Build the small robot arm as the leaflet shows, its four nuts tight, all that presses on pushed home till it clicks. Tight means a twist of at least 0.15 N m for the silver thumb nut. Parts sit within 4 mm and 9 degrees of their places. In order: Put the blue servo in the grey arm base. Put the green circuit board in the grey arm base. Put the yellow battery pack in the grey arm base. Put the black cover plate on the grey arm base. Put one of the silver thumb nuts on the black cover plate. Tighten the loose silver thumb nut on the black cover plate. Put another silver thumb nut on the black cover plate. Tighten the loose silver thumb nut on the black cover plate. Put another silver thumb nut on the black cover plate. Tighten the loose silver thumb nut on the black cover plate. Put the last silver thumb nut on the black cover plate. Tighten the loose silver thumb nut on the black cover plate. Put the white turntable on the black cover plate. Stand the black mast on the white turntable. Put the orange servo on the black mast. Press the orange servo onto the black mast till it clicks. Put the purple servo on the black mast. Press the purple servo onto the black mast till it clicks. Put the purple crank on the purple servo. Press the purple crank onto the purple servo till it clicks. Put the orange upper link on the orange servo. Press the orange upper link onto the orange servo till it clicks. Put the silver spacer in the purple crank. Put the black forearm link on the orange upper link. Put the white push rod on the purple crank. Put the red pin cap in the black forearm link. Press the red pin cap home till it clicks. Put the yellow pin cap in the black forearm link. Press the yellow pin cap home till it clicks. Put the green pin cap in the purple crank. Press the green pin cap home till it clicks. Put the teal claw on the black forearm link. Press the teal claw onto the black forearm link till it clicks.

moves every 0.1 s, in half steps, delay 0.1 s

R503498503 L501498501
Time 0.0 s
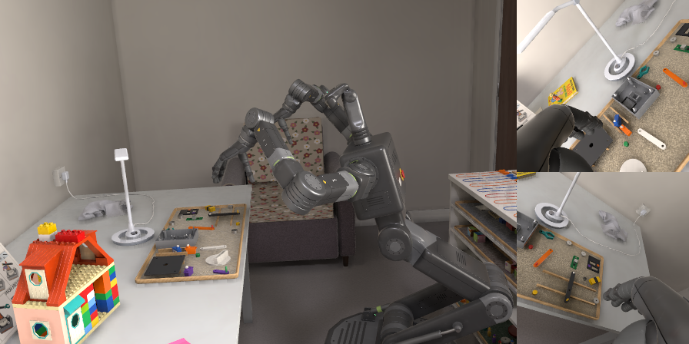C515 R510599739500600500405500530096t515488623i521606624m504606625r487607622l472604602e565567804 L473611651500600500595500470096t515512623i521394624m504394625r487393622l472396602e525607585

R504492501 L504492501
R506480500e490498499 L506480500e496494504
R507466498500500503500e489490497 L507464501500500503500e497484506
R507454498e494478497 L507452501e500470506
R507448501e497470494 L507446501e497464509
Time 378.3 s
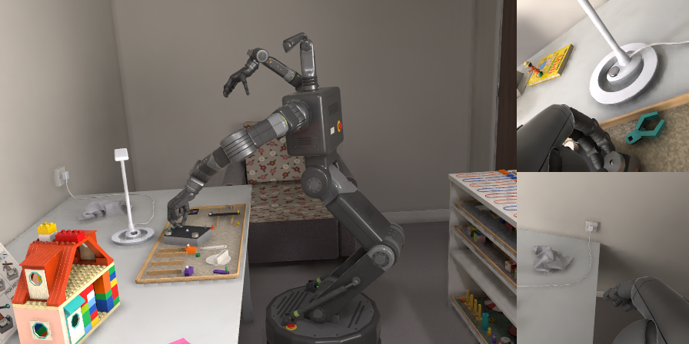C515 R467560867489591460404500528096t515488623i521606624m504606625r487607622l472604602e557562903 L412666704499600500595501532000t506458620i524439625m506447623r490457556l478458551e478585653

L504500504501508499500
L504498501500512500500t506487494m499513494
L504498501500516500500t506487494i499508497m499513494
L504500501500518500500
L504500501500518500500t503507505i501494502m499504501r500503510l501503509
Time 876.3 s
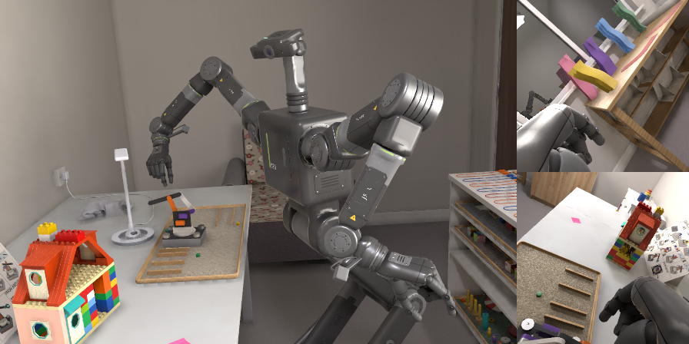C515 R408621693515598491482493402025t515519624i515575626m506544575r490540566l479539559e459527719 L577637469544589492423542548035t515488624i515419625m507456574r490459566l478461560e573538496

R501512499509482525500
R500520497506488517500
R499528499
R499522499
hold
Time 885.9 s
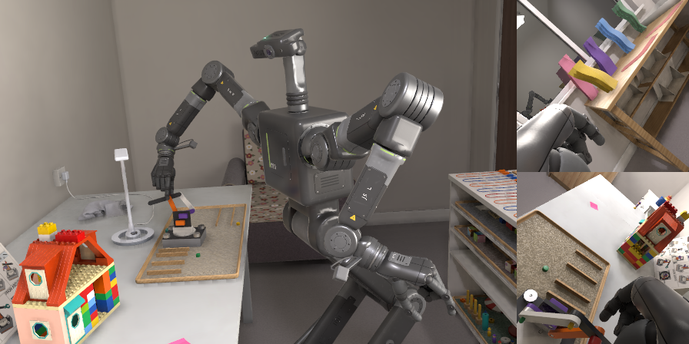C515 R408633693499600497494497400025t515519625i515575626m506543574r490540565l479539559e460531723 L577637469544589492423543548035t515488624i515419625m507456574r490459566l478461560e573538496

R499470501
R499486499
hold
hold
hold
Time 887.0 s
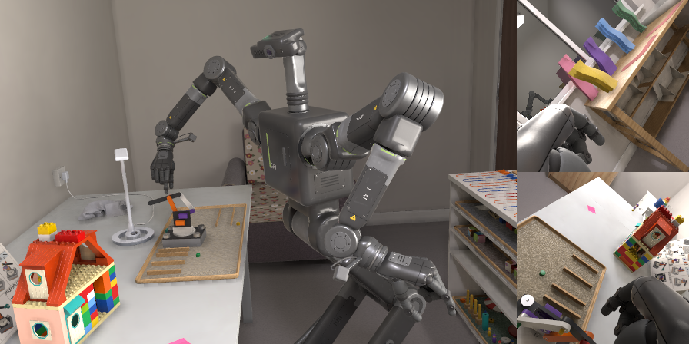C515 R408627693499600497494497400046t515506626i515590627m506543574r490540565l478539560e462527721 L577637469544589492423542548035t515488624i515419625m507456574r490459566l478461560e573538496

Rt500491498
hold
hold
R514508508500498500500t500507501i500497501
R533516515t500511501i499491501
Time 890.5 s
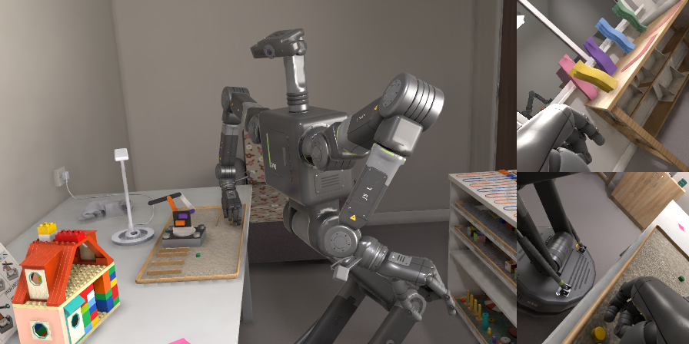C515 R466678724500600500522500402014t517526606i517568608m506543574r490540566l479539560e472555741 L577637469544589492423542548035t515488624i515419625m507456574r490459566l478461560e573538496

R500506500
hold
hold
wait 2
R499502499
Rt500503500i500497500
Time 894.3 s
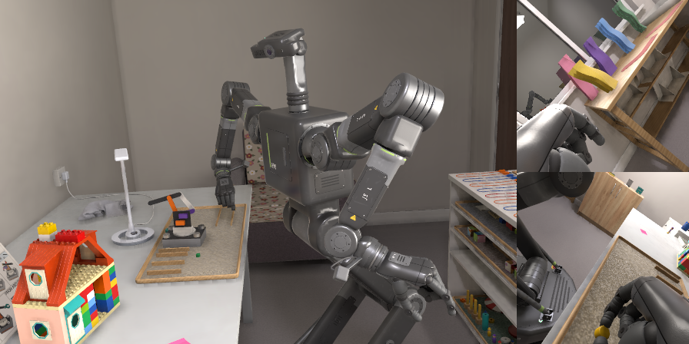C515 R463663724515597482502482402003t518533606i519558608m507545563r490543556l478542551e473550740 L577637469544589492423542548035t515488624i515419625m507456574r490459566l478461560e573538496

R470472496478524476500
R466474495478524476500
R464476494478524476500
R464476494480524478500
R466478495480526478500
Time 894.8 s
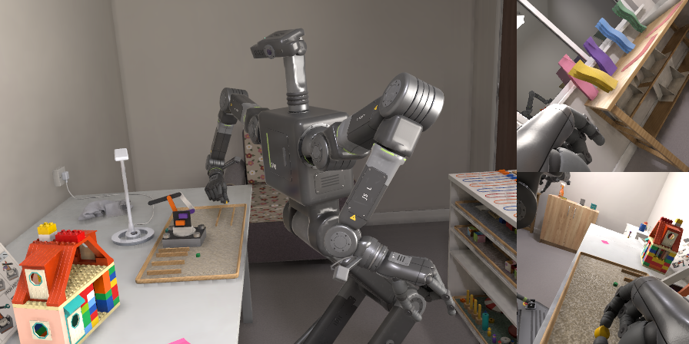C515 R456656722527588462479466408003t518533606i519558608m507545563r490543556l478542551e471556741 L577637469544589492423542548035t515488624i515419625m507456574r490459566l478461560e573538496

R463478495480526478500
R462480494480524478500
R463480492480524478500
R463480490478526476500
R463480492478526476500
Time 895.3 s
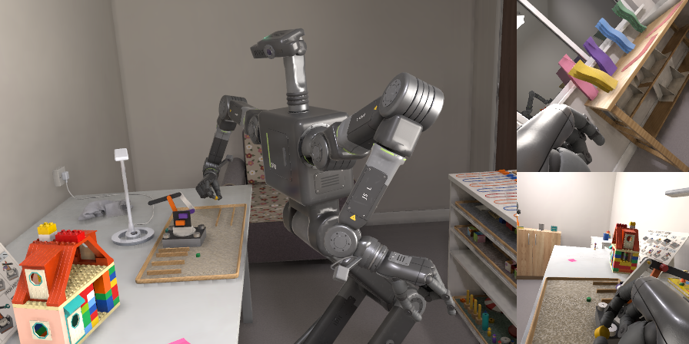C515 R446650720532571438450457425003t518533606i519558608m507545563r490543556l478542551e470564742 L577637469544589491423542548035t515488624i515419625m507456574r490459566l478461560e573538496

R464482491480524478500
R464482491480524478500
R464484488480526478500
R464484488480526478500
R466484487481526476500
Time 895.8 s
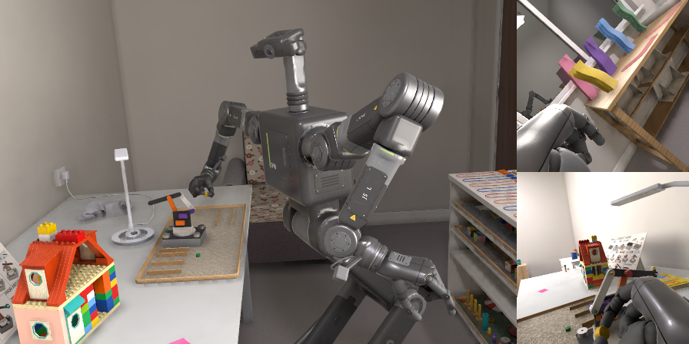C515 R437644717529552419427457447003t518533606i519558608m507545563r490543556l478542551e469569742 L577637469544589491423543548035t515488624i515419625m507456574r490459566l478461560e573538496

R466484487481526476500
R467484485478526476500
R467486485478526476500
R470486482480524478500
R470486480480524478500
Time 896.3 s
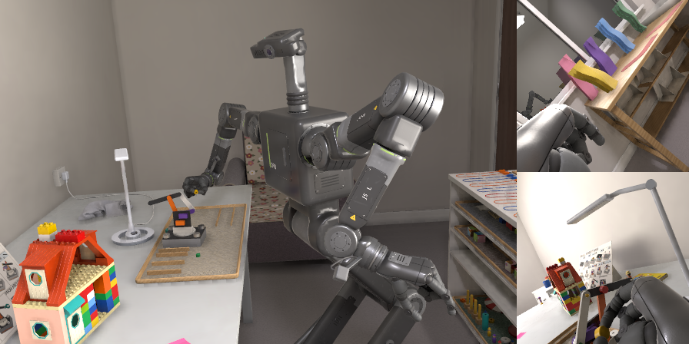C515 R428640714518530406410467472003t518533606i519558608m507545563r490543556l478542551e469571742 L577637469544589491423543548035t515488624i515419625m507456574r490459566l478461560e573538496

R471488478480526478500
R473488477480526478500
R478488474480526478500
R479490469480524478500
R482492466480524478500
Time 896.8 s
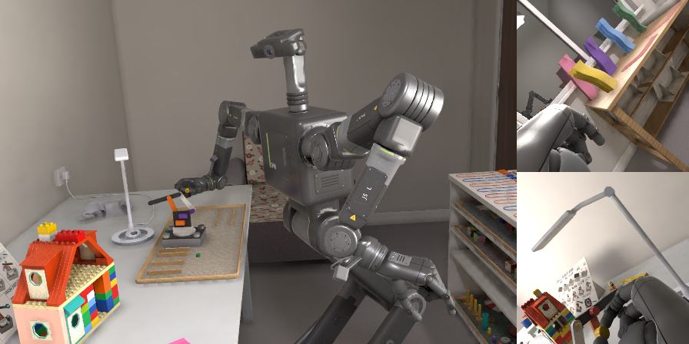C515 R421636708500510401402483498003t518533606i519558608m507545563r490543556l478542551e469569742 L577637469544589491423543548035t515488624i515419625m507456574r490459566l478461560e573538496

R485494464480524478500
R491496463484518482500t501503499i501494496
R493496463491510489500
R495496470497506494500
hold
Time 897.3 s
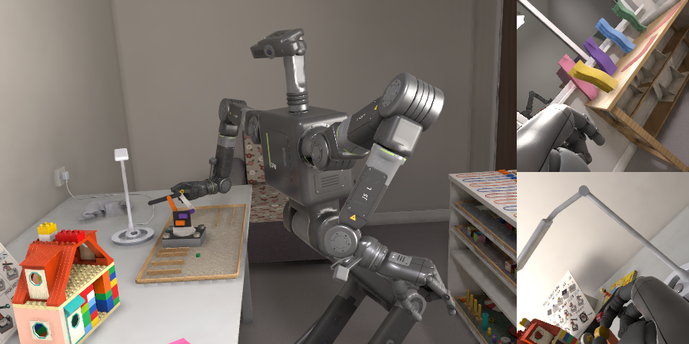C515 R418635699485498401401498515004t519533607i519558608m507545563r490543556l478542551e469567742 L577637469544589491423543548035t515488624i515419625m507456574r490459566l478461560e573538496

hold
hold
R497500494500498500500
R497500489500496500500
R495500487500494503500
R495500487500494503500
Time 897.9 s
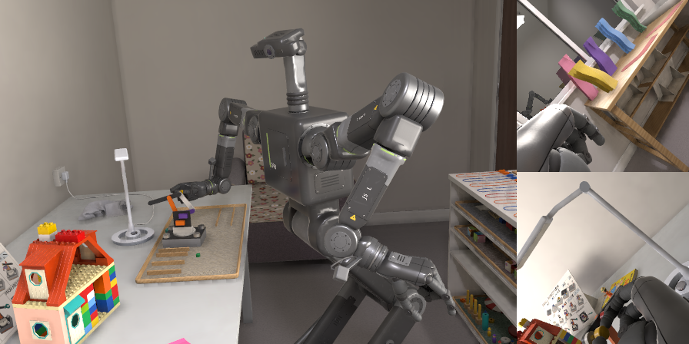C515 R418635697486498401401499514004t519533607i519558608m507545563r490543556l478542551e469566742 L577637469544589491423542548035t515488624i515419625m507456574r490459566l478461560e573538496

hold
hold
hold
R499498499
R498498496500496500500
R497498494
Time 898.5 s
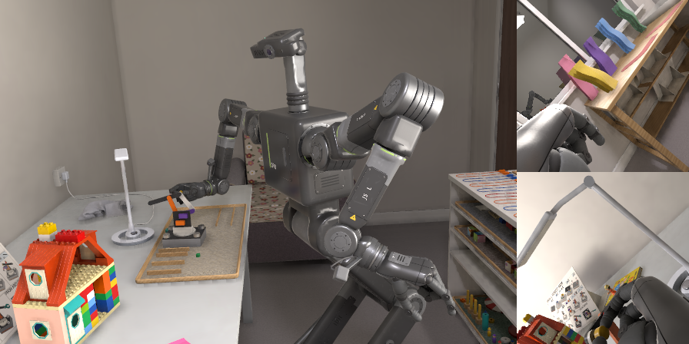C515 R417635695488498401401498512004t519533607i519558608m507545563r490543556l478542551e469567742 L577637469544589492423542548035t515488624i515419625m507456574r490459566l478461560e573538496

R497498494
R498498493
hold
R498500496
R497500494
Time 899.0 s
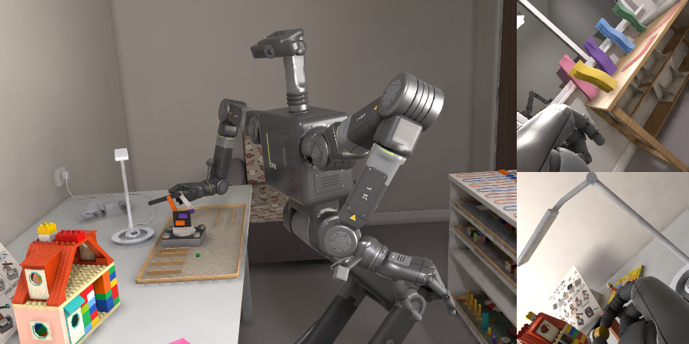C515 R417634694490497401401497510004t519533607i519558608m507545563r490543556l478542551e469567742 L577637469544589491423542548035t515488624i515419625m507456574r490459566l478461560e573538496

hold
R498498496
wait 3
R499500499
R498500496501498499500
hold
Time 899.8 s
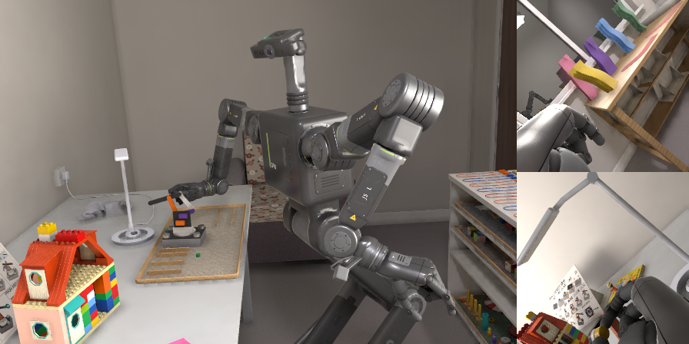C515 R417634693490497401401497510004t519533607i519558608m507545563r490543556l478542551e469567742 L577637469544589491423542548035t515488624i515419625m507456574r490459566l478461560e573538496

hold
hold
Rt501511494i502488493m500499502r500499501l501499501
Rt501512494
Rt500504498i500496498m500500501r500500501l500500501
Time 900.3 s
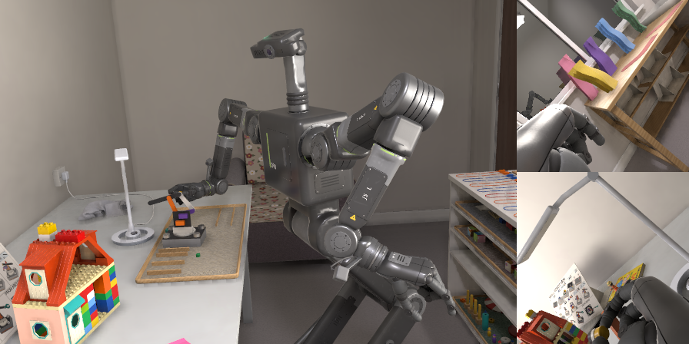C515 R417634693491498400400498509003t519533606i520558608m507545563r490543556l478542551e469567742 L577637469544589491423542548035t515488624i515419625m507456574r490459566l478461560e573538496

Rt500499500i499501500m500501498r500501499l500501499
Rt500498500i499502500m500501498
Rt500497501i499502500l500500499
Rt500497500i499502499
Rt500495501i499506500m500499502r500499501l500499501
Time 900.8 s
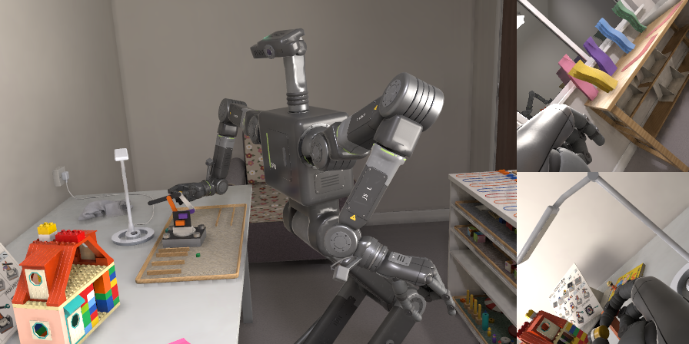C515 R417634693491498400400498509007t519531607i519560608m507546562r490543556l478542551e469567742 L577637469544589492423542548035t515488624i515419625m507456574r490459566l478461560e573538496

Rt499497500i499505500m500498506r500497503l501497503
Ri499504500m500498507r500498506l501498505
Rm500499507l500499503
Rm500500506r500500503l500500502
Rr500500502l500500503
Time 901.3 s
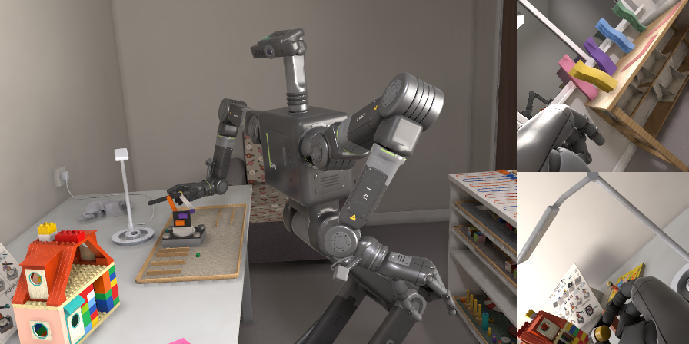C515 R417634693491498400400498509012t518527607i518566608m507543570r490541561l478540555e469567742 L577637469544589491423542548035t515488624i515419625m507456574r490459566l478461560e573538496

Rr500500502
Rr500500502
Rr500500502l501500502
Rr500500502
R499500504m500500501
R500500517
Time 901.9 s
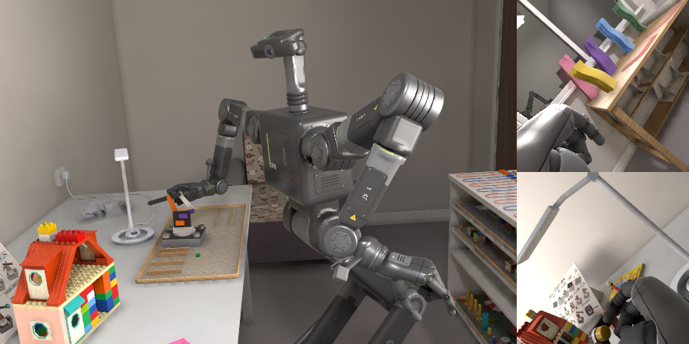C515 R417634693491498400400498509013t518527607i518566607m507543574r490540565l479540559e469567742 L577637469544589492423542548035t515488624i515419625m507456574r490459566l478461560e573538496

R502500527
R502498530
R501498540
R503500555
R504500551
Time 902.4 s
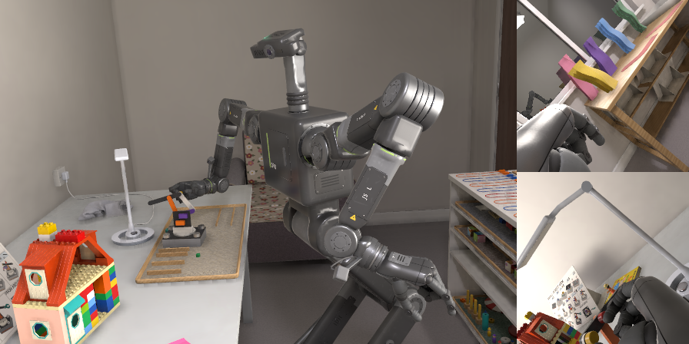C515 R418634701491498400400498509013t518527607i518566607m507543574r490541566l479540559e469567742 L577637469544589492423542548035t515488624i515419625m507456574r490459566l478461560e573538496

R502500527
hold
hold
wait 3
Rt500498504i499504506
Rt500488513i497516515
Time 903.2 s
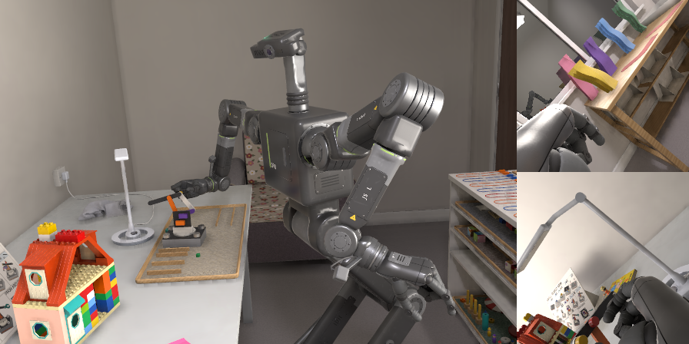C515 R419635707491498400400498509013t518527607i518566607m507543574r490541566l479540559e469567742 L577637469544589491423543548035t515488624i515419625m507456574r490459566l478461560e573538496

Rt501474517i497530516
Rt498469512i499532508
Rt499474503
Rt497486498i501508498
hold
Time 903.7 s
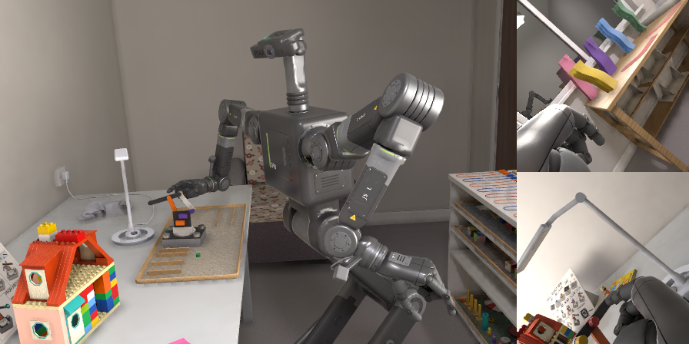C515 R419635706491498400400498509065t517494625i515604624m507543574r490541566l479540559e469567742 L577637469544589491423542548035t515488624i515419625m507456574r490459566l478461560e573538496

hold
Ri500503499
hold
hold
hold
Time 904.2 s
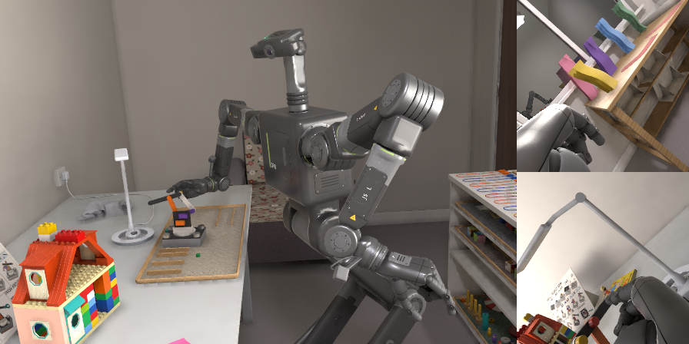C515 R419635706491498400400498509070t515488623i515603625m507543574r490541566l479540559e469567742 L577637469544589491423542548035t515488624i515419625m507456574r490459566l478461560e573538496

hold
R496494496506492506500t500510501i500495501
R491488492513482512500t500516501i500489501
R488482489520476516500t500516501i500488501
R490480488522474518500t500514500i500492499
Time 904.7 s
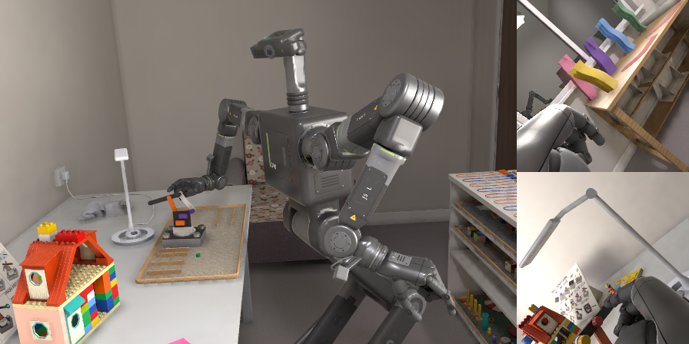C515 R418633706499503400400492501053t515500624i515595626m507543574r490541566l479540559e469567742 L577637469544589491423542548035t515488624i515419625m507456574r490459566l478461560e573538496

R491480489523474519500t500514500i500491499
R491480489522474521500t500513500i500490500
R491480489523474519500t500505500i500488500
R490480488523474519500t500502500i500495500
R490478488523474519500t500501500i500495500
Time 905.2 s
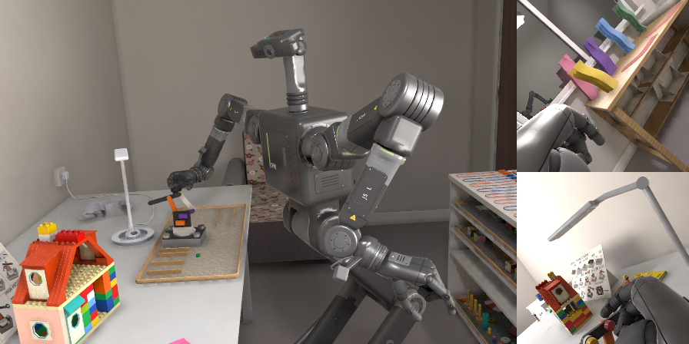C515 R417629703519525405406478475029t515517624i515579626m507543575r490541566l479540559e469563741 L577637469544589491423543548035t515488624i515419625m507456574r490459566l478461560e573538496

R490478488523474519500t500502500i500496500
R491480489523474519500t500503500i500495500
R493480487522474521500t501516497i501484497m500500497r500500498l500500498
R493480487522474521500t500502500i500497500m499500500r500500501l500499500
R493480487523476519500t500497501i500504501m500500501r500500501
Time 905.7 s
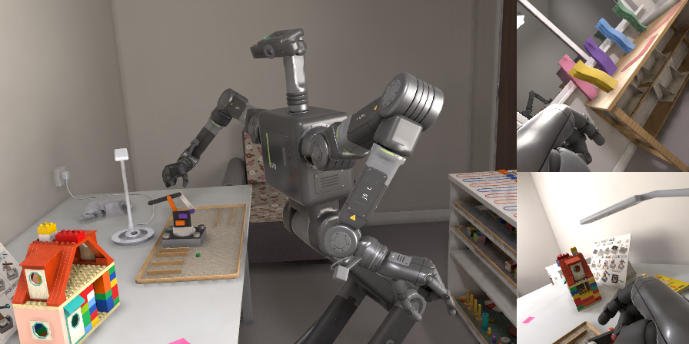C515 R416625701533548419419470449013t516526623i516566624m507543573r490541565l479540558e470559741 L577637469544589491423543548035t515488624i515419625m507456574r490459566l478461560e573538496

R493480487523476519500l500500501
R494480486523474519500
R494482486523474519500
R494484486523474519500e504488498
R494484486523476519500e504488498
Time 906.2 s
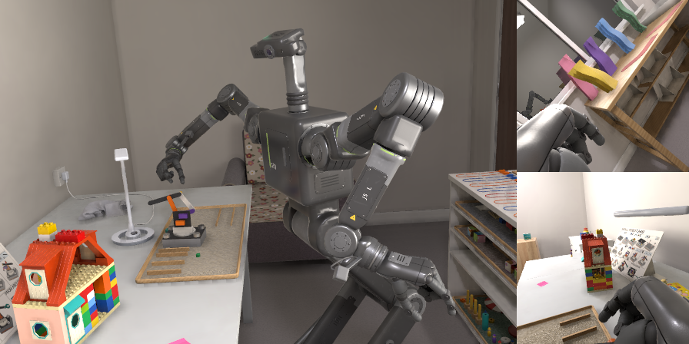C515 R415622698540569439439471427024t515520625i516574626m507543575r490540566l479539559e470555740 L577637469544589491423543548035t515488624i515419625m507456574r490459566l478461560e573538496

R494484486523476519500
R497486486523474519500
R497488486523474519500
R497490486523474519500
R498494487523474519500
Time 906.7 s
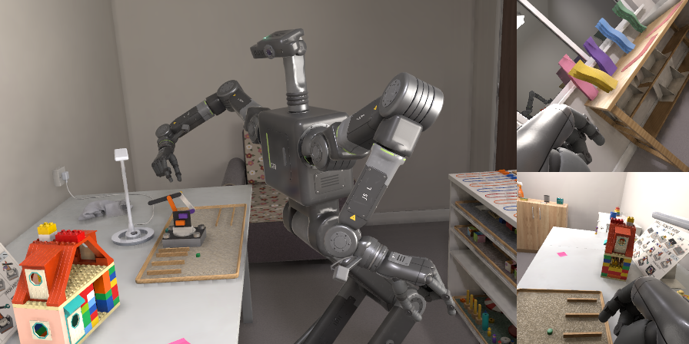C515 R414619696538584462460478411024t515520625i516574626m507543575r490540566l479539559e470551739 L577637469544589491423543548035t515488624i515419625m507456574r490459566l478461560e573538496

R501498487523474519500
R501502487523476519500
R503508489522476518500
R503514491519478515500
R506524494512486508500
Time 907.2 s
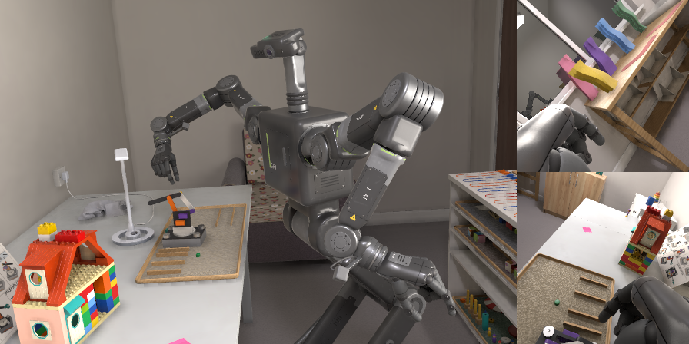C515 R414620694527596490486494401024t515520625i516574626m507543575r490540566l479539559e469546737 L577637469544589491423542548035t515488624i515419625m507456574r490459566l478461560e573538496

R506528497
R504520498
R501508499500500500500
hold
hold
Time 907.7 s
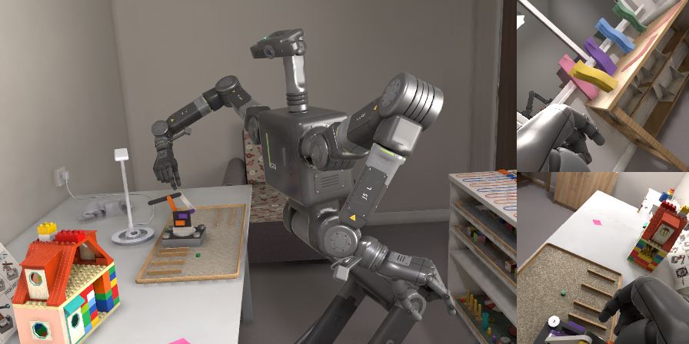C515 R415625694525597495490498401024t515520625i516574626m507543575r490540566l479539559e469547737 L577637469544589491423543548035t515488624i515419625m507456574r490459566l478461560e573538496

hold
R500506500
R503516500497500500500
R504520501496502502500
R503520500
R504516498499500501500
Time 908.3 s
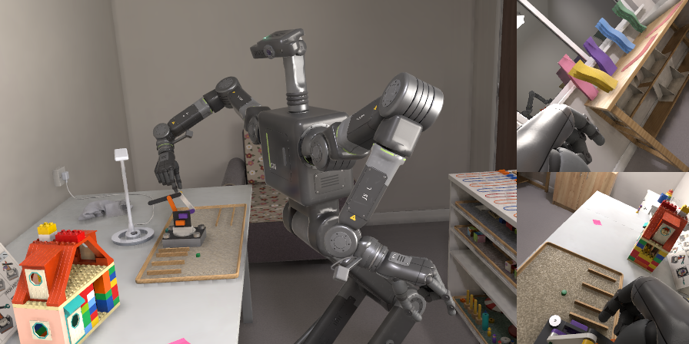C515 R416628694525597493489496401024t515520625i516574626m507543575r490540566l479539559e469548737 L577637469544589492423542548035t515488624i515419625m507456574r490459566l478461560e573538496

R503516497
R501514499
R501514499
R501508499
hold
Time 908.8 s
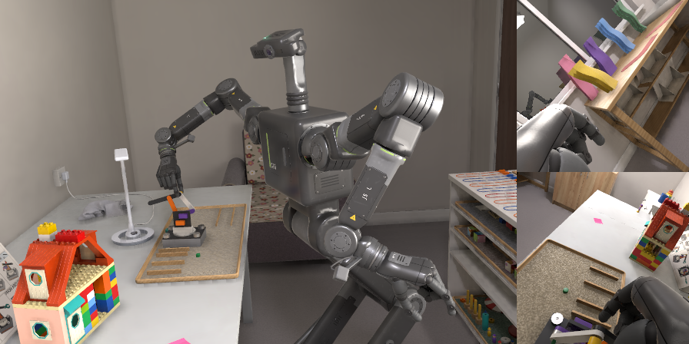C515 R417632694524597493489495401024t515520625i516574626m507543575r490540566l479539559e469549738 L577637469544589492423542548035t515488624i515419625m507456574r490459566l478461560e573538496

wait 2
Rt500507500i500493500
hold
Rt500507499i500493499
Rt500506499i500493499
Rt500505500i500494500
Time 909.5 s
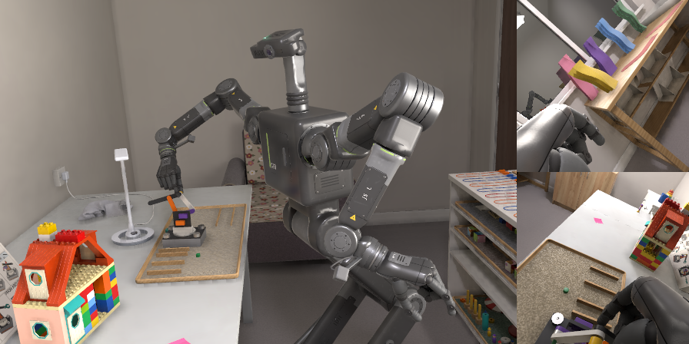C515 R417632694524597493489495401014t515526625i516567626m507543575r490540566l479539559e469549738 L577637469544589492423542548035t515488624i515419625m507456574r490459566l478461560e573538496

Rt499500500i500498500
Rt501510497i502489496m500500498r500500499l500500499
Rt503528489i505473488m500500497r500500497l500500497
Rt506543477i508461477m500500497l501500497
Rt507546473i510458473m500500497r500500497
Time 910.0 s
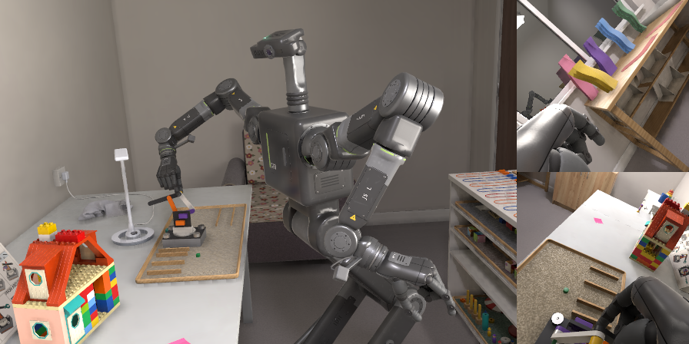C515 R417632694524597493489495401008t515529624i515562625m507544573r490541565l478539558e469549738 L577637469544589492423542548035t515488624i515419625m507456574r490459566l478461560e573538496

Rt507546473i510457472m500500497r500500497l501501498
Rt506544474m500500497l500500498
Rt506542476i511454471m500500497r500500497l500500498
Ri511452470m500500497r500500497l500500498
Rt505540477i511452469m500500497l500501498
